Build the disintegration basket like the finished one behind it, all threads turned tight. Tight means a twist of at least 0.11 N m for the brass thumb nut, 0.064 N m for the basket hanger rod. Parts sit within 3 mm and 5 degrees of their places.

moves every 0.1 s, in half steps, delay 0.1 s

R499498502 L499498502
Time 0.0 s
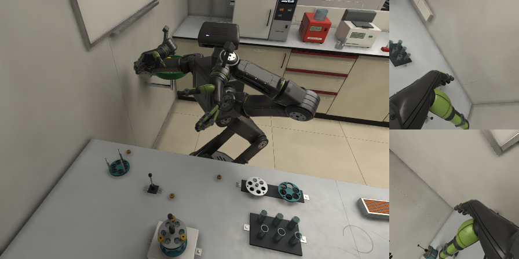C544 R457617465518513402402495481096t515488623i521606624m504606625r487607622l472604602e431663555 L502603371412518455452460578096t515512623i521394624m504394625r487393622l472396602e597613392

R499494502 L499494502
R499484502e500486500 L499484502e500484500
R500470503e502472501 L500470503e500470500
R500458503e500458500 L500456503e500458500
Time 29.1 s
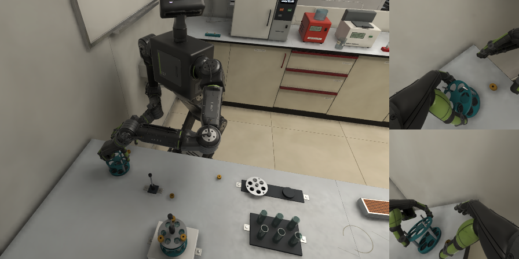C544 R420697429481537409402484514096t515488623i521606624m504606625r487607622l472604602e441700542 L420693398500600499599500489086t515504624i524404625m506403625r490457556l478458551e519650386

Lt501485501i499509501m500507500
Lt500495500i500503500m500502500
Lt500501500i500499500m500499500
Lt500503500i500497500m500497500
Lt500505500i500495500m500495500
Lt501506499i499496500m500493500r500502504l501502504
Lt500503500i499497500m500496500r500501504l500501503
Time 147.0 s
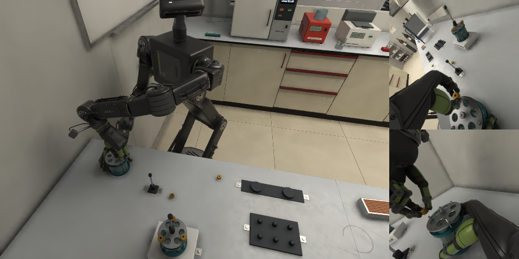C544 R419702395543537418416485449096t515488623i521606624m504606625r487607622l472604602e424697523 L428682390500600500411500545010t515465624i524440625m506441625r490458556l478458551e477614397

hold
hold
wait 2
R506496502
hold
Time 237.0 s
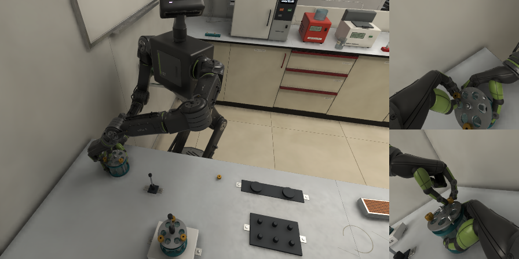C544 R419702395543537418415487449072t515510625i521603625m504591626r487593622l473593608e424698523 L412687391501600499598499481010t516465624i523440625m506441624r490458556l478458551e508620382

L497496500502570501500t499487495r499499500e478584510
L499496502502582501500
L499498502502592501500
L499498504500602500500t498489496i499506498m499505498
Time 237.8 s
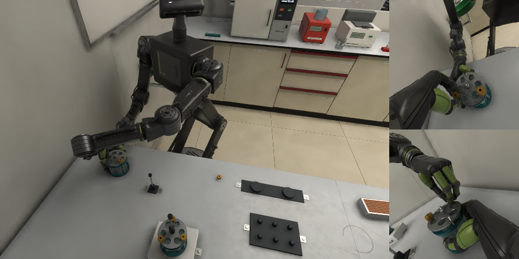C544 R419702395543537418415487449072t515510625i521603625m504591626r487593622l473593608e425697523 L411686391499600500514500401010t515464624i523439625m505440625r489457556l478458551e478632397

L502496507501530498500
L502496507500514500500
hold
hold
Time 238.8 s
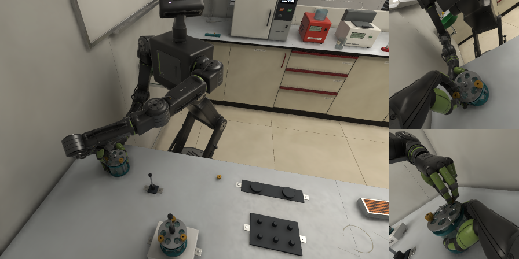C544 R419702395543536417415487450072t515510625i521603625m504591626r487593622l473593608e425698523 L411686391500600500503500400010t515465624i524439625m505440625r489457556l478458551e474632400

L503490503500450500500t500504500i500496500m500496500e569502448
L502492501500426500500t500504500i500496500m500495500e592506442
L502494501502408501500i500497500m500496500e604510444
Rt500525497r500497500 L503494500502406501500t500503500i500499500r500501502l500501502
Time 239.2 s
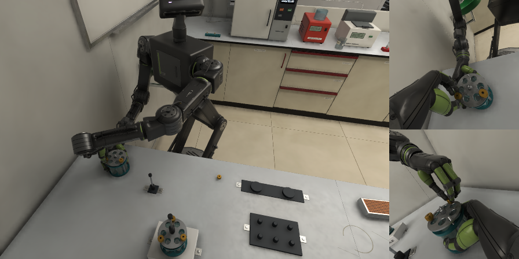C544 R419702395543536418415487449072t515510625i521603625m504591626r487593622l473593608e425698523 L411685391500600500547499412019t515469624i524435625m505436625r489457556l478458551e493632388

L502494501502410501500m500498500r501503504l501502503e579480468
L500496503502412501500t500502500i500499500m501499500r500502506l501502506
L500496503502420501500m501499500r500500504l500501503
Rr500496501 L500496503502432501500t500501500r500500503l500500502
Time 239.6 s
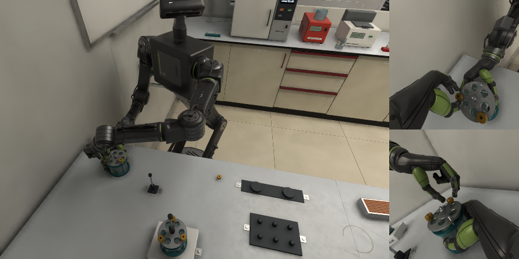C544 R419702395543537418415487449072t515510625i521603625m504591626r487593622l473593608e425698523 L411684391500600500592500460023t515472624i524434625m506434625r490460561l479460555e508627383

L499496502500434500500r500500502l500500502e512458495
L499498502500434500500r500500502e500452500
Rr500498500 L499498504500436500500r500500502
L499498504500436500500r500500502l501500502
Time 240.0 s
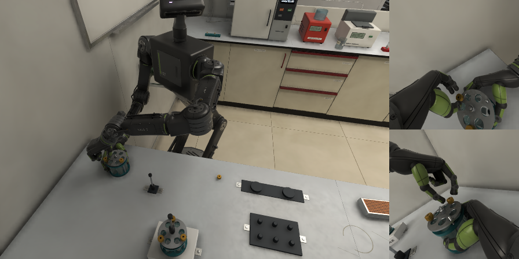C544 R419702395543537418415487449072t515510625i521603625m504591626r487593623l473593608e425697523 L411684391500600500600500509024t514472624i524433625m506433625r490459564l478460558e508618382

L500496503502432501500
L502498501502420501500e462498510
Rr500497500 L500498503501406498500r500500501l500501501
L497498503501396498500e421500527
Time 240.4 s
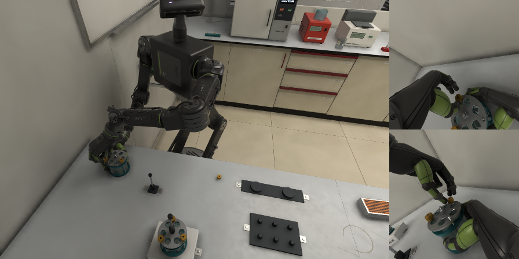C544 R420702395543537418415487449072t515510625i521603625m504591626r487593622l473593608e425697523 L412684391500600501580500560024t514472624i524433625m506433625r490459565l479460559e501617384

L500498503500388500500
L500498503500386500500
L502500504501384498500e410522552
L503502505501384498500
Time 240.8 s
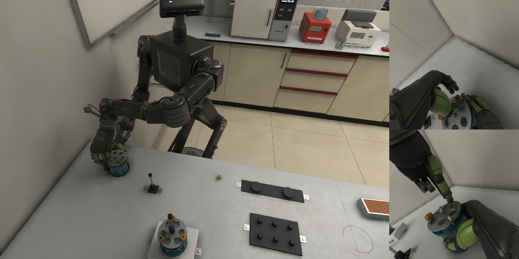C544 R419702395543536418415487449072t515510625i521603625m504591626r487593622l473593608e425697523 L411684391499600501509500600024t514472624i524433625m506433625r490459566l478461560e483620393

L503502505501384498500e421526561
L503504505503400497500
L503504505501420498500e450514549
L505506504500442500500
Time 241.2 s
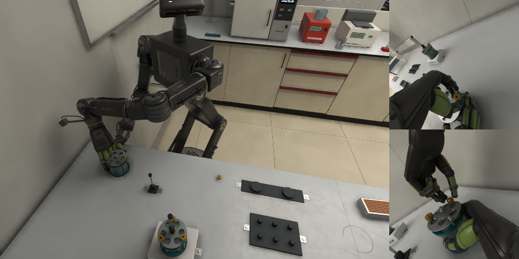C544 R419702395543536418415487449072t515510625i521603625m504591626r487593622l473593608e425697523 L411685391500600501435499576024t514472624i524433625m506433625r490459566l478461560e469625404

L503502503500462500500
L504502501500480500500
hold
L502500501500500500500
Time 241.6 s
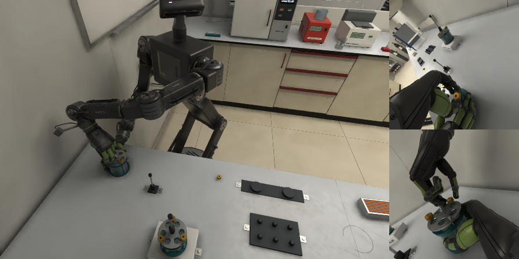C544 R419702395543537418415487449072t515510625i521603625m504591626r487593622l473593608e425698523 L412686392500600500418500557024t514472624i524433625m506433625r490459566l478461560e466627408

hold
L502498501
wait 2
Lt501496500i500503500m500504500
L500496500i500504500
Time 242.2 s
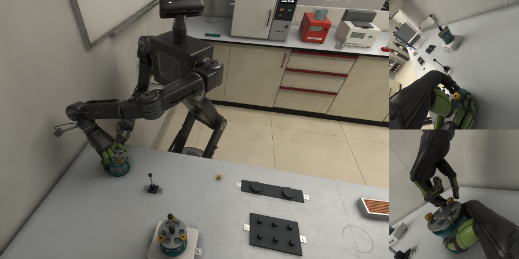C544 R419702395543537418415487449072t515510625i521603625m504591626r487593622l473593608e425698523 L412686392500600500418500558023t515472624i524434625m506434625r490459566l478461560e466627408

Lm500504500
L502498501500502500500t500497500i500504500m500505500
L503498503500504500500t500497500i500504500
L502498501500508500500i500504500
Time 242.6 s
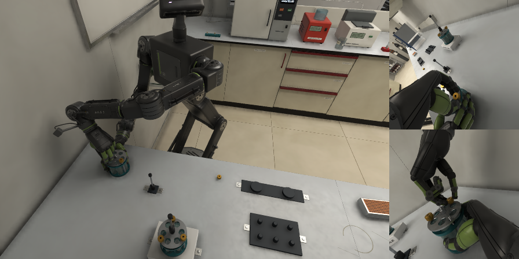C544 R419702395543537418415487449072t515510625i521603625m504591626r487593622l473593608e425698523 L411686391500600500419500559014t515468624i524439625m506439625r490459566l478461560e466627408

Rt499525497 L502498501500520500500t500499500i500499500m500501500
L502498501500536500500t500496499i499501500m500503499r500500499l501499499
L502496501500554500500t501491497i499503499m500505498r500500497l501500497
L500496500499572502500t500495498i500502499m500502498e540476460
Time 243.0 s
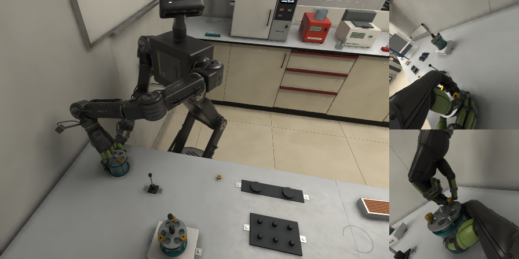C544 R419702395543536418415487449072t515510625i521603625m504591626r487593622l473593608e425698523 L411686392500600501438500578012t516467624i523439625m506440625r490459565l479461559e470625403

L498496499499588502500i500502499m500503498r500500497l501500497
L498496499500600500500t500494498r500500497l501500497
L498496499500604500500t501492498m500504499e572472451
L498496499499606502500t501490497i499502499r500500497l500500498
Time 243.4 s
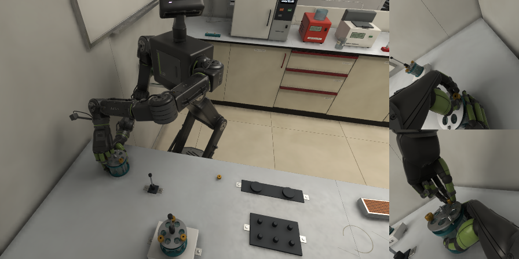C544 R419702395543537418415487449072t515510625i520603625m504591626r487593622l473593608e424697523 L411686391501600501505499600012t515467624i524440625m506441625r490460561l479461555e483619393

L498496499499606502500t501489497i499503499m500505498r500500497l500500498e582482457
L498496499500606503500t501487496l500500498
L498496499502604501500r500499497l500499498
L498496499500600500500i500503499m499505498e562490480
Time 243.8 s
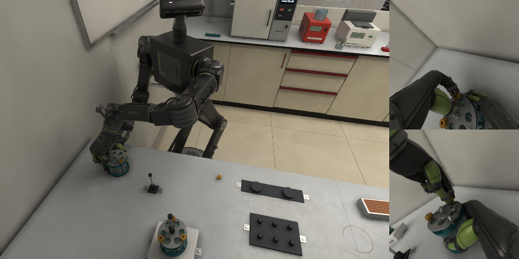C544 R419702395543537418415487449072t515510625i520603625m504591626r487593622l473593608e424698523 L411687391501600501575499566011t515467624i523441624m507441625r490460558l479461553e500617385

L498496499499586502500l500499499e538480490
L498496499500570503500
L497494497502564501500r500499499l500499499
L497496497502560501500
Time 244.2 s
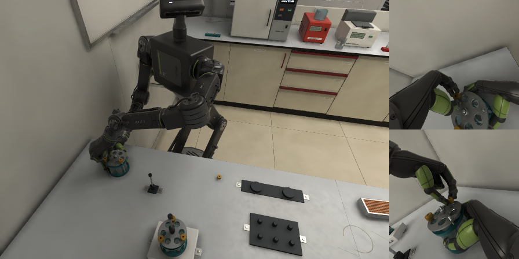C544 R419702395543537418415487449072t515510625i520603625m504591626r487593622l473593608e424698523 L412687391501600500599499513010t516466624i524441624m506442624r490459557l478459552e507615383

L496496499500558503500
L496496499500560503500t499487496r499499499l500499500
L497496500500562500500e492568503
L497496500500572500500e474588512
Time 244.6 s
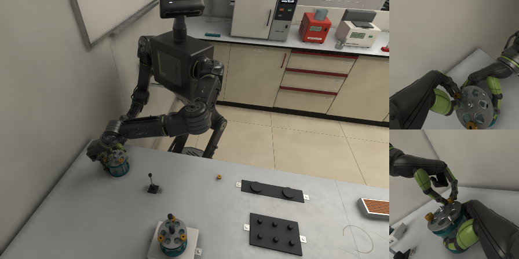C544 R419702395543537418415487449072t515510625i520604625m504591626r487593622l473593608e424697523 L411687391501600499595499468010t517466624i524440624m506443624r490458556l478458551e507624383

L499496502502582501500e450576521
L500498503503592500500
L499498504501600498500t497488496i499505499r500499500
L499498504501596498500
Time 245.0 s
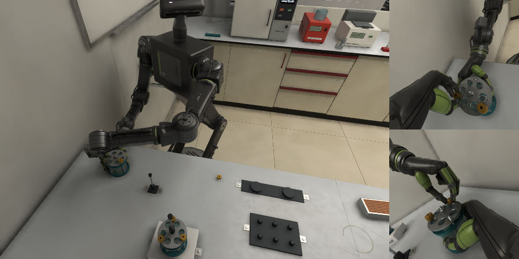C544 R419702395543537418415487449072t515510625i520604625m504591626r487593622l473593608e424697523 L411687391500600499554499416009t517465624i524439625m505442624r490457556l478458551e493634389

L500498506501586498500
L502498507501566498500
L503498505501546498500
L503498505501528498500
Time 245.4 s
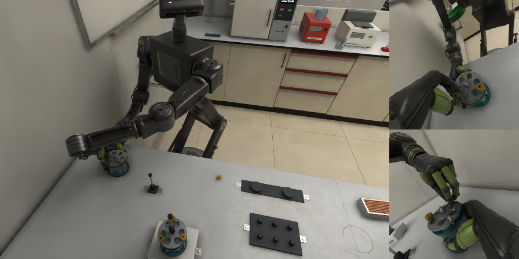C544 R419702395543537418415487449072t515510625i520604625m504591626r487593622l473593608e425697523 L411686391500600500505500400009t516465623i524439625m505441625r490457556l478458551e473632401

hold
L503498505500502500500
hold
hold
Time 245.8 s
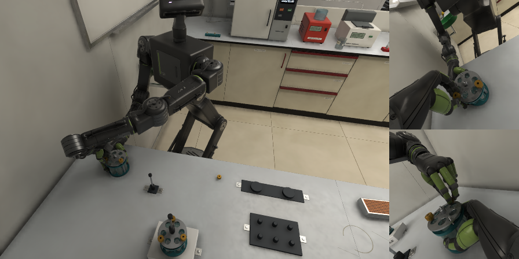C544 R419702395543537418415487449072t515510625i520604625m504591626r487593622l473593608e425698523 L411686391500600500500500400009t516465623i524440625m505441625r490457556l478458551e470631404

Lt497493498i499505499m501504499
Lt497494498i499504499m501503499
Lt497492498
Rr501496500 Lt498492498
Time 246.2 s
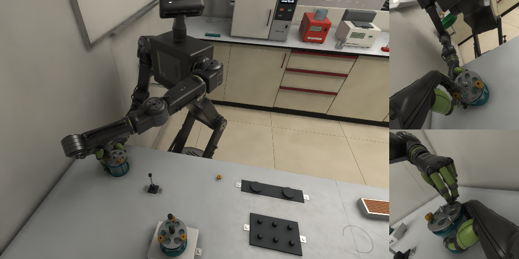C544 R419702395543537418415487449072t515510625i520604625m504591626r487593622l473593608e425698523 L411686391500600500500500400010t515466624i524440625m506441625r490457556l478458551e470631404

L503496503500496500500t499497499i500502499m500502499
L503492503500488500500t500501500i500499500m500499500
L503492503500472500500t500503500i500497500m500497500e545500460
L503490503500452500500t500504500i500495500m500495500e570502444
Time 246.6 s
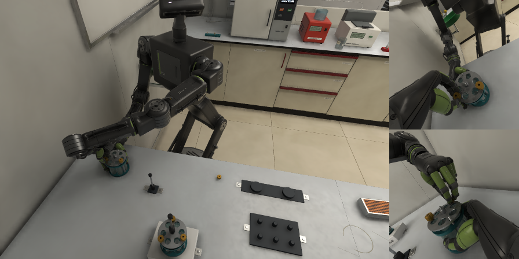C544 R419702395543536418415487449072t515510625i520603625m504591626r487593622l473593608e425698523 L411686391500600500511500401014t515468624i524438625m506440625r490457556l478458551e475631399

L503492503500432500500t500506500i499495500m500494500r500502503l501502502e589506440
L502494501500414500500t500504500r500501503l500501503
L503494500500408500500i500498500r500502506l501502505
L502492501500408503500t500501500m500499500l500501504e585486463
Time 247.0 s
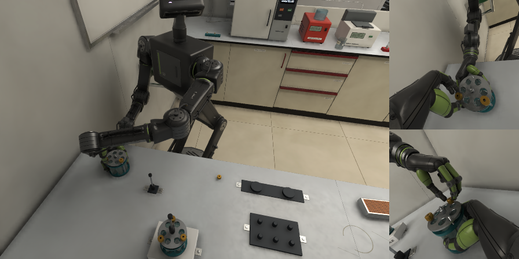C544 R419702395543537418415487449072t515510625i520603625m504591626r487593622l473593608e425698523 L411685391501600500565499424024t515472624i523433625m506434625r490458560l478460554e496632387

L500494503500412503500e573470474
L500494503502418501500r500500502l500500502
L499496502502428501500r500500502
L499498502502432501500r500500502l501500502
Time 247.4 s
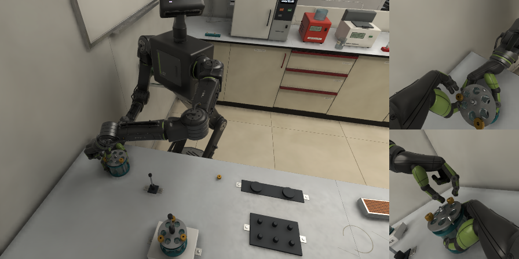C544 R419702395543537418415487449072t515510625i520603625m504591626r487593622l473593608e425697523 L411684391500600500597500475025t515473624i524433625m506433625r490459563l478460558e508625382

Re500502497 L500496503502432501500r500500502e504456498
L500496503500434500500
L500498503500436500500l500500501
Rr500496501 L500498503500436500500r500501501
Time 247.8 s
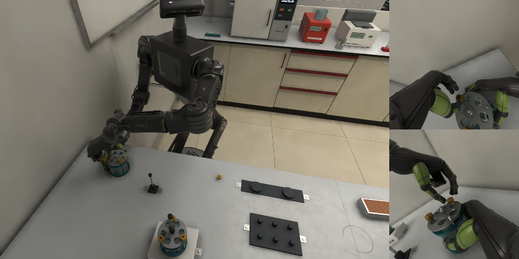C544 R420702395543537418415487449072t515510625i520603625m504591626r487593622l473593608e425697523 L411684391500600500597500524025t515473624i524433625m506433625r490459565l479461559e508618382

L499498502500424500500e462494510
L497498503500408500500
Rt500525497r500498500 L500498503500398500500
L502498504501390498500e416506533
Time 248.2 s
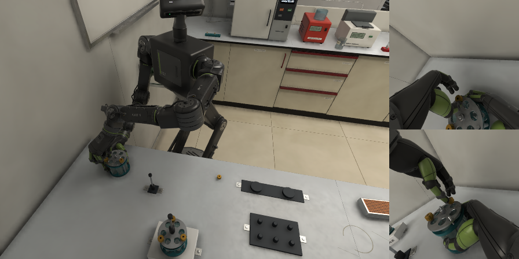C544 R420702395543537418415487449072t515510625i520603625m504591626r487593622l473593608e425697523 L411684391500600500563500578025t515473624i524433625m506433625r490460566l478461560e498619385

L500498503501386498500
Rr500497500 L499498504500386500500e406516551
L503502505501386498500
L503502505501384498500
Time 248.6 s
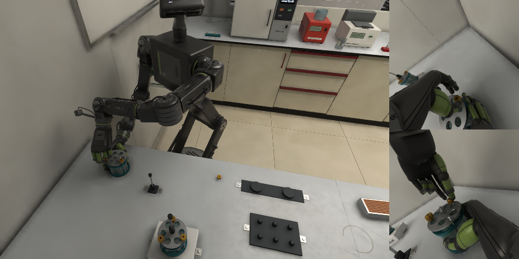C544 R419702395543537418415487449072t515510625i520603625m504591626r487593622l473593608e425697523 L411684391499600500482499598025t515473624i524433625m506433625r490460566l478461560e479622395

L503504505500394497500e428526562
L503504505500416497500e446510553
L505502504500440500500
L503504503500458500500
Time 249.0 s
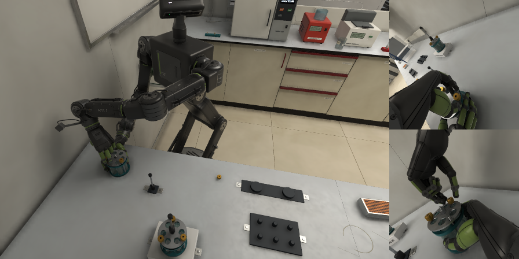C544 R419702395543537418415487449072t515510625i521603625m504591626r487593622l473593608e425698523 L411685391500600500425500567025t515473624i524433625m506433625r490460566l478461560e467626406

L503506503500476500500
Rt499525497
hold
hold
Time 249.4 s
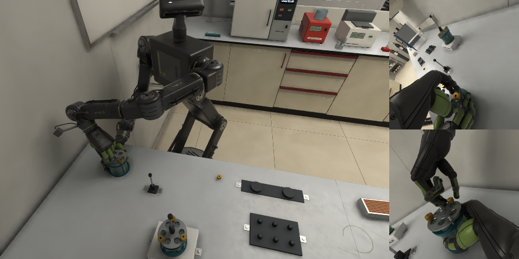C544 R419702395543537418415487449072t515510625i521603625m504591626r487593622l473593608e425698523 L411686392500600500419500558025t515473624i524433625m506433625r490460566l478461560e465627408

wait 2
L503498500t500497500i500503500m500503500
Lt500496500i500510500m500505500
L503498500i500505500
L503498500502502501500t500496500i500505500m500505500
L502498501502504501500t500497500i500503500m500505500
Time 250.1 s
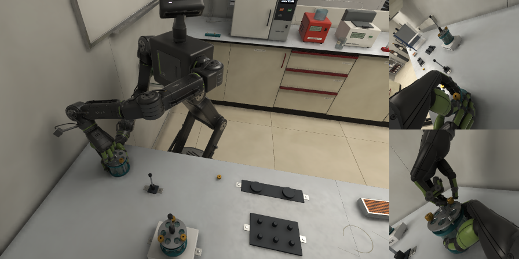C544 R419702395543537418415487449072t515510625i521603625m504591626r487593622l473593608e425698523 L411686391500600500419500559016t515469624i524439625m506438625r490460566l478461560e466627408

L502498501500508500500t500497500
L502498501500520500500t501494499i499503499m500502499r500500499l501500499
L502498501500534500500t502486495i498506497m499505496r500500497l501500497
L502498501500552500500t502480492i498509496m499509495
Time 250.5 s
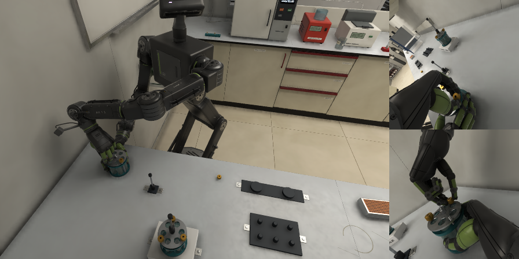C544 R419702395543537418415487449072t515510625i521603625m504591626r487593622l473593608e425698523 L411686391500600501426499567012t515467624i524441625m507440625r490460566l479461559e468626405

L500496500499568502500r500500497e534476464
L501496498499584502500t500485495m500508497r500500497l501500498
L501496498499596502500t500487496i499507498m500507498l501500498
L500494497500600500500t500485495i498508498m500508497r500500497l500500498e568474453
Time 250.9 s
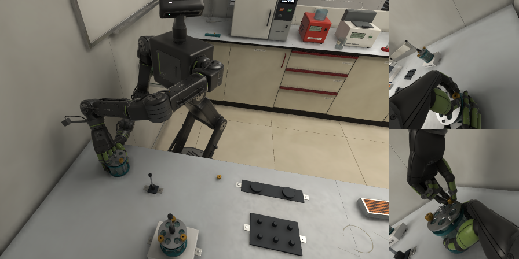C544 R419702395544537418415487449072t515510625i521603625m504591626r487593622l473593608e424698523 L411687391500600500473500596009t516466624i524442625m506441624r490460562l479460556e479621395

L498496499500600500500t501482493i498508497m500508496r500500497l500500498
L498496499499600502500t501480493i498508497m500508496l500500498
L498496499500602503500r500499497l500499498e580488463
L498494499500600503500l500499498
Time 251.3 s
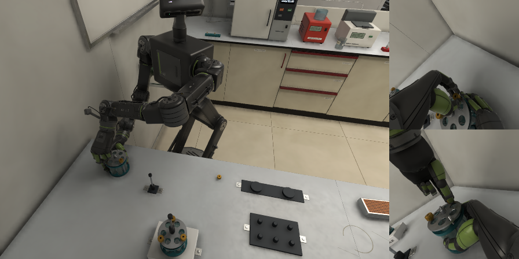C544 R419702395544537418415487449072t515510625i521604625m504591626r487593622l473593608e424697523 L411687391501600501548499588009t515467624i523443625m506442624r490460559l479460553e495618386

L498494499499598502500
L498496499499588502500e546490487
L498496499500576503500t500480493r500498499l500499499
L498494499502570501500e517492496
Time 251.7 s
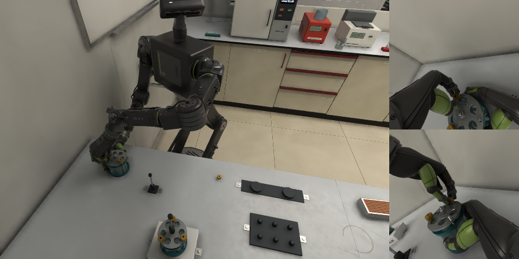C544 R419702395543537418415487449072t515510625i520604625m504591626r487593622l473593608e424698523 L412687392501600500593499536009t516467624i523443625m506442624r490460557l478459552e506616383

L498494496500564503500
L495494496500560503500
L496494499499560502500e497548497
L497494497499562502500e493568502
